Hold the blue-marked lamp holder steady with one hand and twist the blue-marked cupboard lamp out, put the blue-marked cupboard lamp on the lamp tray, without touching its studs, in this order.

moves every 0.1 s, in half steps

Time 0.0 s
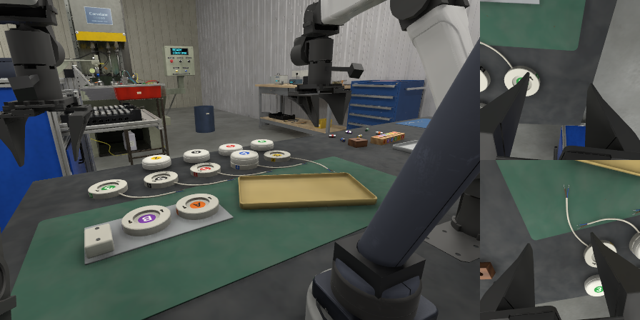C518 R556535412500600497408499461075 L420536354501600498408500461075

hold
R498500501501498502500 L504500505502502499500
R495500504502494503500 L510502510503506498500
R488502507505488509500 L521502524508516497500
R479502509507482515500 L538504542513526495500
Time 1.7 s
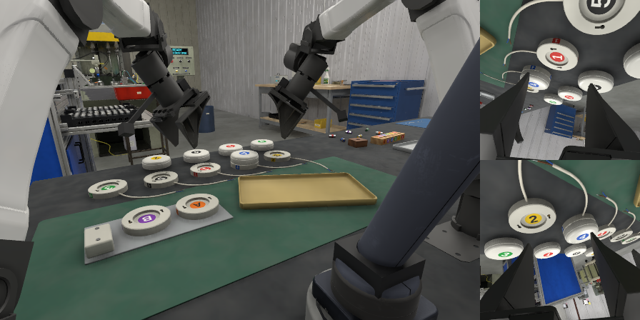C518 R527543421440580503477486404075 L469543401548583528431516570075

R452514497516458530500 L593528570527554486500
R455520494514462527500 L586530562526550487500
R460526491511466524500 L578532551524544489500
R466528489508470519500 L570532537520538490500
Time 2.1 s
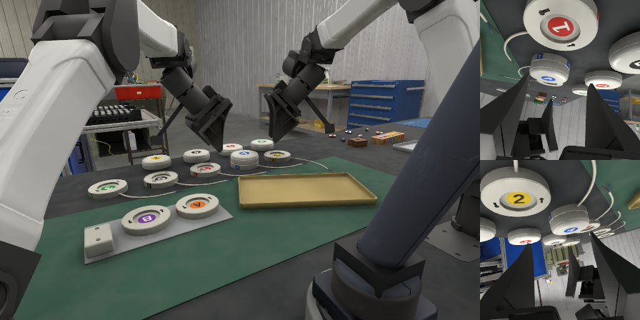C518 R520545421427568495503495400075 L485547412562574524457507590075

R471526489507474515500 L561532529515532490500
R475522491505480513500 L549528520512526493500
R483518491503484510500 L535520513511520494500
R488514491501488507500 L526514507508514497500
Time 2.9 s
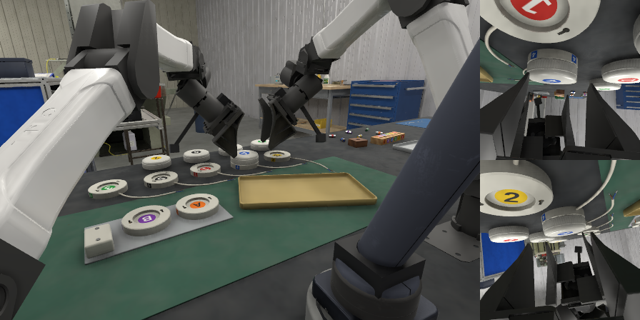C518 R516548420423563488516500401075 L494551417569569520474498596075

R493508495 L506518495496502498500
R483518491 L511526491493502498500
R473532485 L519536488489502496500
R466546483496500498500 L520546487485502494500
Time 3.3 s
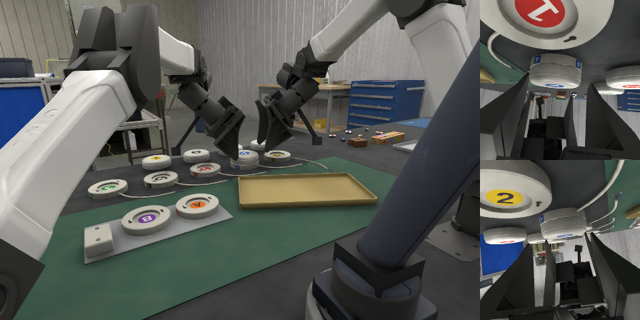C518 R512550419422562487517501401075 L495554415570569517474502597075

R468550485495502497500 L520548490485502494500
R474542490 L516534495491500495500
R484530492 L514516499496500495500
R492520493
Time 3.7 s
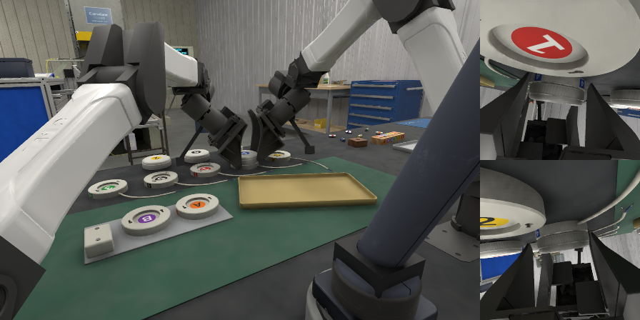C518 R508555418422562487516500401075 L497559415572568514474508596075

hold
R501516494 L508510494
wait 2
R489514499 L509508495
R479512499500502497500 L510508497
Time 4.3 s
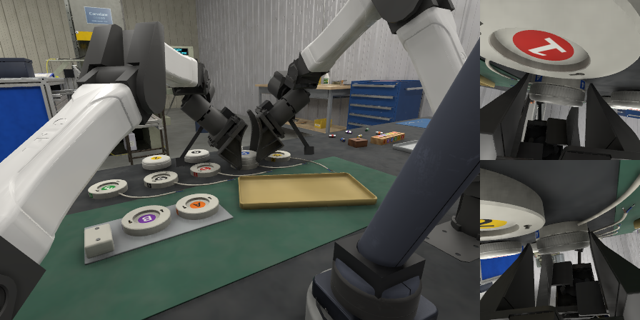C518 R507555418423562487516499401075 L497559415572568514474508596075

R480510500
hold
hold
hold
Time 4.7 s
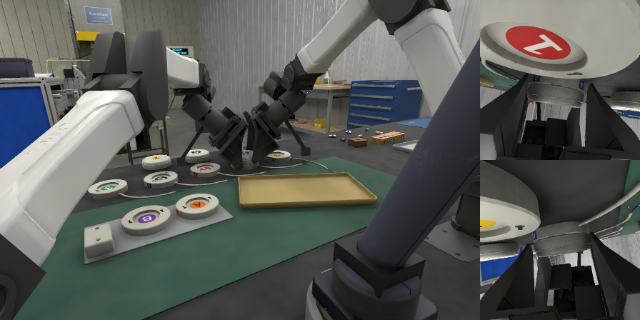C518 R505556417423562488515500401075 L497558416572568515474506596075

R496506501500496500500 L507500499500496500500
R494504499500492500500 L511484507506492501500
R492504499498488501500 L512478506507488502500
R490502497498486501500 L511480501504488502500
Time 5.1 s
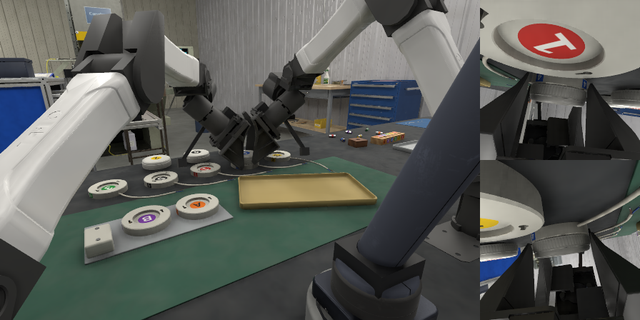C518 R505556418423562485519500402075 L498558416571568519470505595075

R489502496498488501500 L510488503
R494500499498492501500 L508494497500496500500
hold
hold
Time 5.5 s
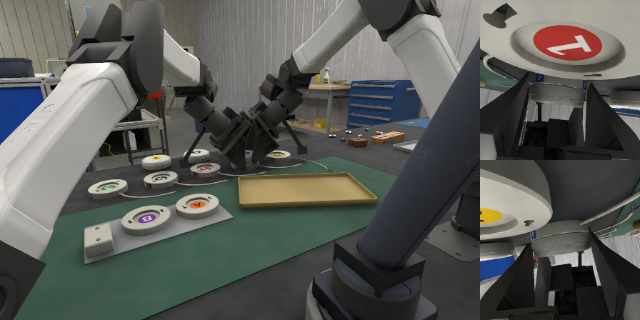C518 R504556417424562481524500403075 L499555418570567524466502594075

hold
R496502498498496501500 L511514491491496502500
R496502498498494501500 L516506498493494501500
hold
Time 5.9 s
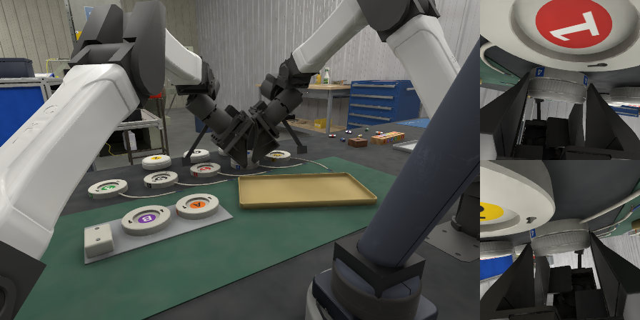C518 R504555417424562480526500403075 L499557417569568523464506593075

R496504498498496501500 L511500504497496500500
R496508495497496500500
hold
hold
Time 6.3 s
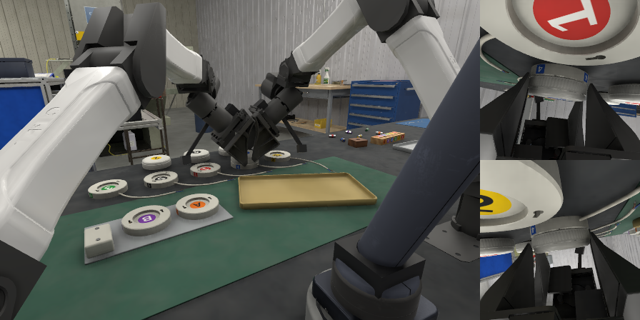C518 R504555418424562480526501404075 L499557417569569522463507593075

R496512495 L510504503
R498514497 L506510501500502497500
R498512497498498497500 L503516498498504497500
R498508497 L502516496496504498500
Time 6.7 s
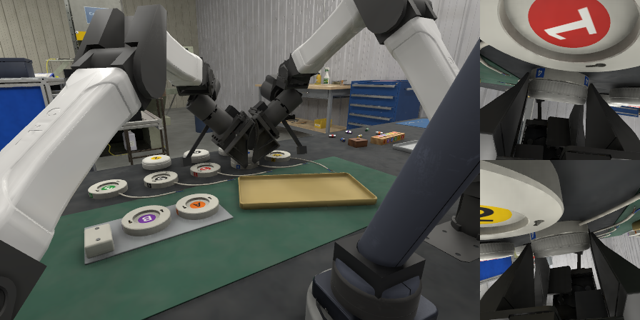C518 R504556418425562479527499404075 L499558417570568522464507593075

R498506501 L502520496496504498500
L499520496
R497506500
R497506500502500499500
hold
L499518496
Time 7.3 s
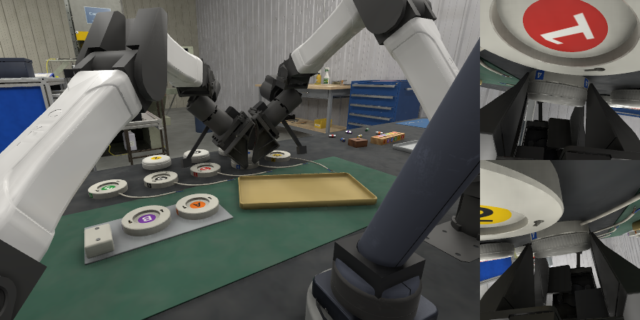C518 R504556418425562479527499404075 L499559417570568521465507593075

R498508501502500499492 L499518496494502499492
hold
R498506501
hold
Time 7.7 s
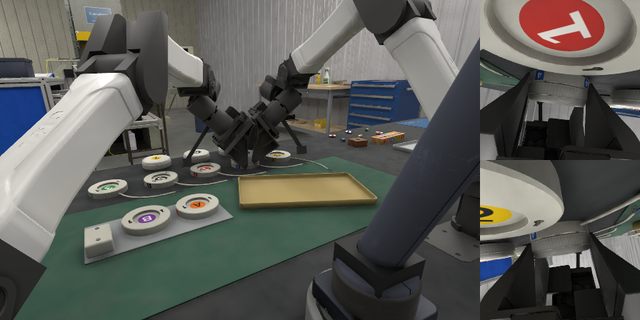C518 R504556418425562479527499404073 L499559417570569521466507594074

R500506500502498499492
R500506500500494500500
R500504500498490501500
R497504500498480501500
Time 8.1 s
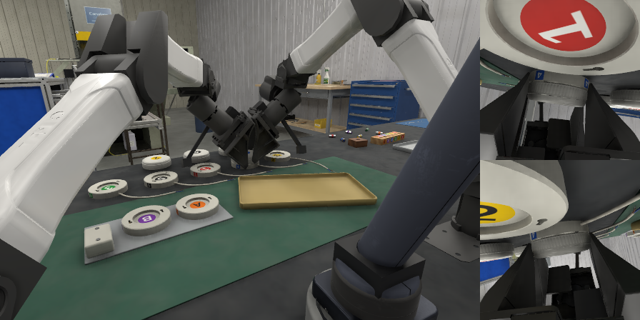C518 R504556418426562476529499404073 L499559417570568521465507593074

R497504500498470501500
R496506501500464503500
R494506499500462503500
R496506498503466500500
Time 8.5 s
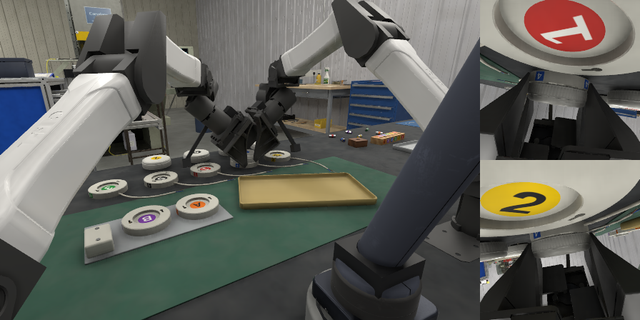C518 R503556419431560460548497412073 L499558417571567521463510593074

R502508499505472496500
R504510499506480495500
hold
hold
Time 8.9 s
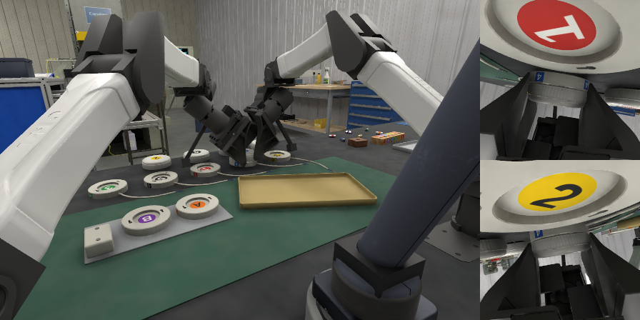C518 R503556419432559455553497415073 L499558418572566522463510592073

hold
R497490500506490501500 L499516493500504503500
R492468503503492508500 L495508497498502501500
R488456501503494510500 L493518491
R484450500503498513500 L493528488494502505500
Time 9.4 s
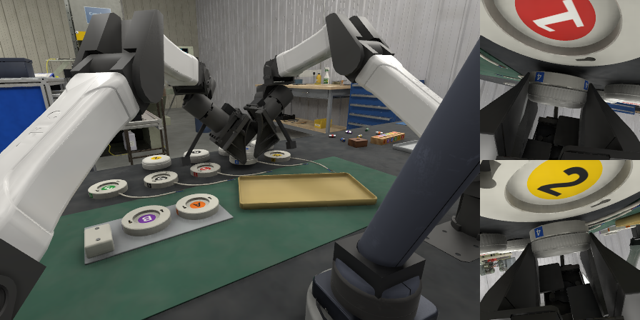C518 R503554420433559454555497417073 L498556418572565523463509592074

R483454501501500514500 L490538487
R482452499501502514500 L490540485491502507500
R480450498502504516500 L492542483
R483448501502506516500 L490542485491500507500
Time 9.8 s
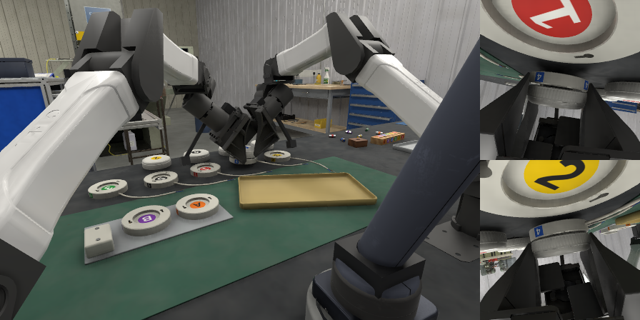C518 R503553420432558455554498416073 L498556418572565523464508593074

R482448496
hold
R489464499501502512500
R489474499
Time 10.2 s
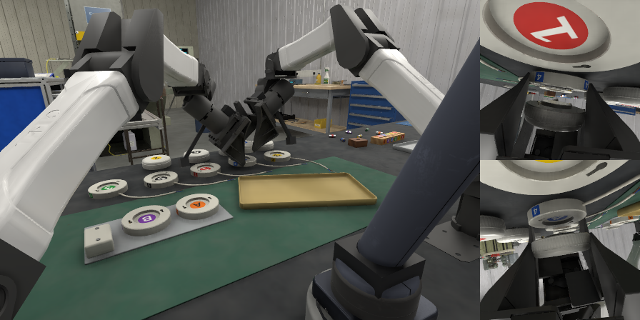C518 R502549420430556457552500415073 L498558418571567523463508592073

hold
R494478502 L496532488
R504476505502502506500 L496536488
R517470502502504506500 L497536487
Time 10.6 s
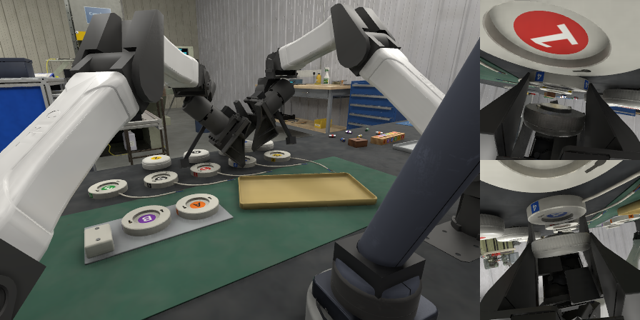C518 R503549420429556457552500414073 L497559418571567522463509592073

R547468491502508503500
R573468473503514500500 L497532487490500503510
R583472448504516499500 L496528485490500503500
R581482424503516498500 L496520488
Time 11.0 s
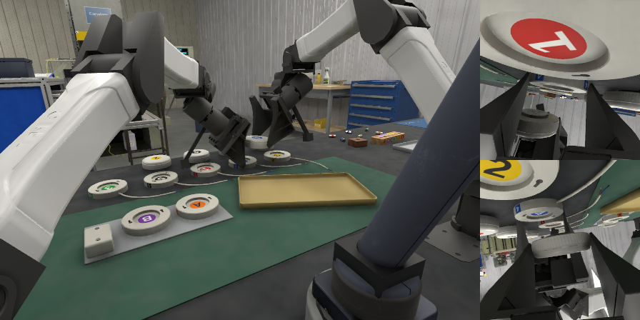C518 R515545415427557463545500411073 L497559418571567522463509592075

R572492411503518495500 L499510493497500502500
R566500403502518493500 L496498498500500500500
R559504400502518493500 L489486496502500499500
R555508401502518493500 L484472490
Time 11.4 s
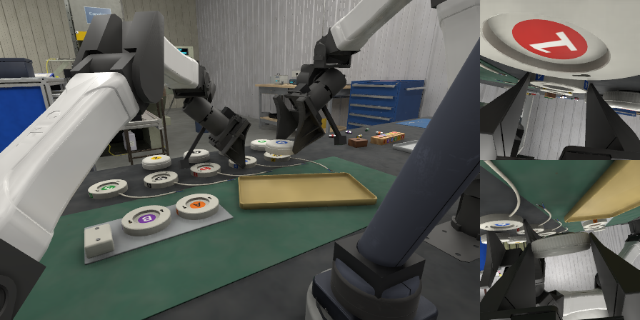C518 R527545397426560472535499406073 L497559418571567522463509593075

R549512403502518493500 L466450486
R541516410502516493500 L450426488504500499500
R528520419502514496500 L440406488
R518520435502510496500 L441402490509500498500
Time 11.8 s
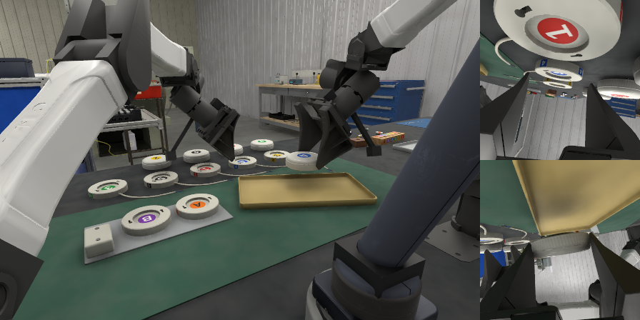C518 R536548379426564481524499403073 L489551414571567521463510592075

R508518458502506499500 L456430489506500498500
R500514477503504500500 L470464491500500497500
R500510490
L494486499
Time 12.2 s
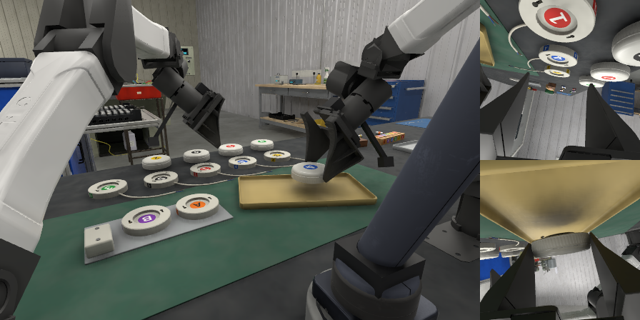C518 R537551373426565483521499402073 L482544412571567521463510592075

hold
R497498500
hold
R499500498502500499500
R502512499
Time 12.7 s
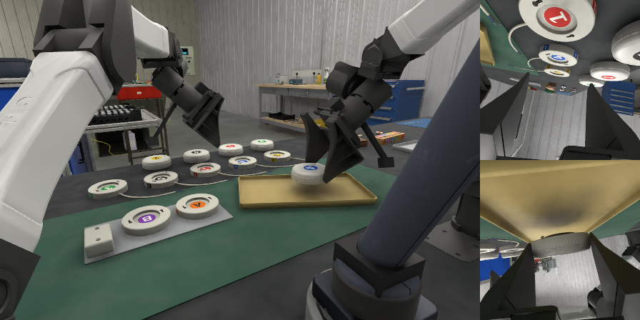C518 R537551373426565483521498402073 L482544412571567521462510592075

R503524498
R502532496
R500532497499500498500
R502524499
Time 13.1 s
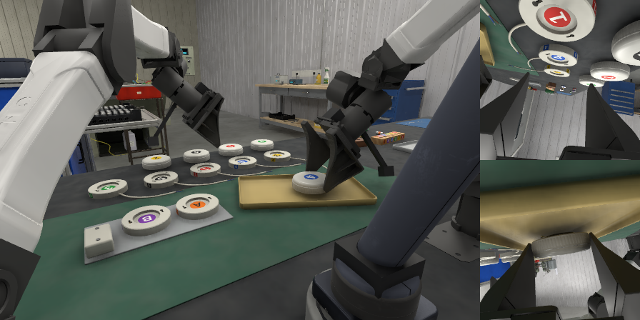C518 R537556372426565483521498402073 L482544412571567521462510592075

R500516500
hold
hold
hold
R505512496498500497510
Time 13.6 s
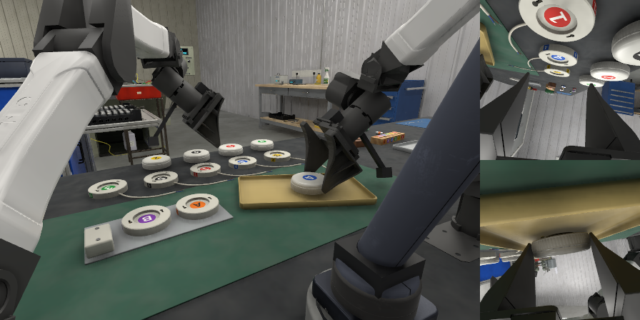C518 R537557373425564484521499402073 L482544412571567521462510592075

hold
R506500498499500498500
R511480504502500503500
R520460510
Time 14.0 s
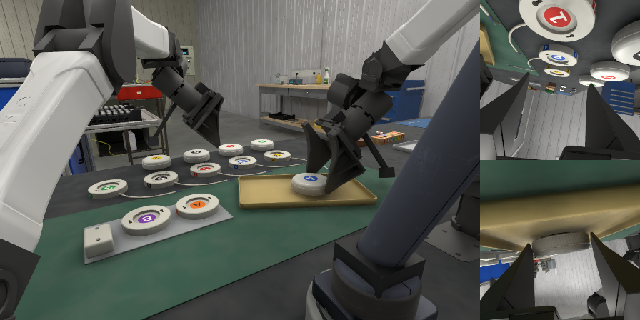C518 R539556372426565483521498402075 L482544412571567521462510592075

R531440517
R539424518
R541414514
R533422510
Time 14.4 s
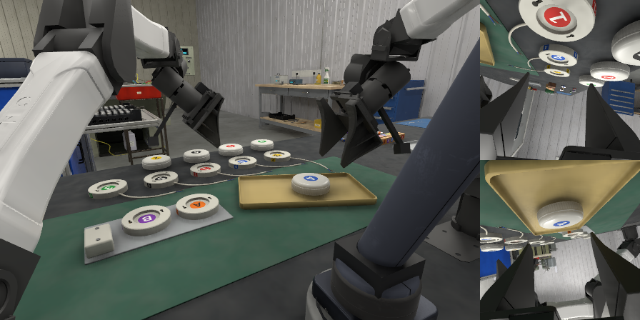C518 R546542375426565484521499402075 L482544412571567522462510592075

R523438507
R512460503
R504476502
hold
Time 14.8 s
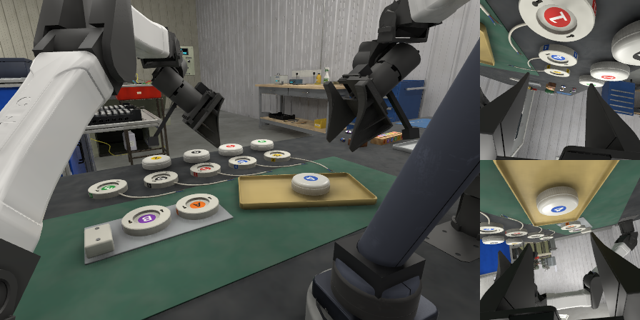C518 R549537375426565483521498402075 L482544412571567521462510592075

R498490504
hold
hold
hold
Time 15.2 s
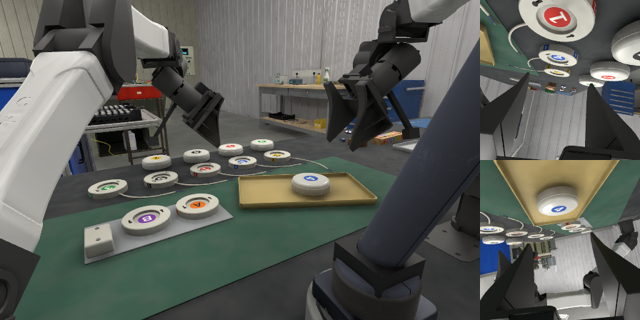C518 R549537375426565483521499402075 L482544412571567521462510592075

hold
hold
hold
hold
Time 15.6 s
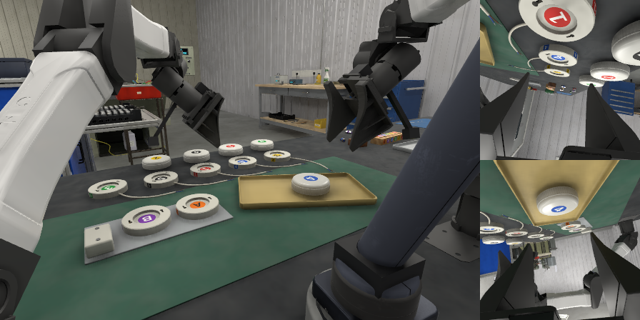C518 R549537375426565483521499402075 L482544412571567522462510592075

done
